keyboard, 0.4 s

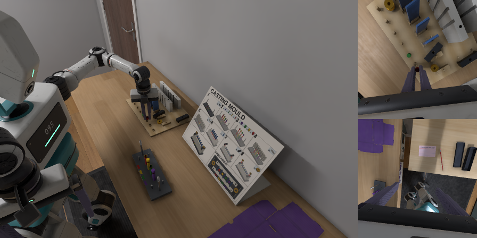R -269 509 206, 0 100 0, -85 0 -52, 128. L -166 771 879, 0 100 0, 99 0 11, 13. Base. Camera 822, 0 67 75, 100 0 0

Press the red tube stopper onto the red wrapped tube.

L> d34 r24 s87 x13
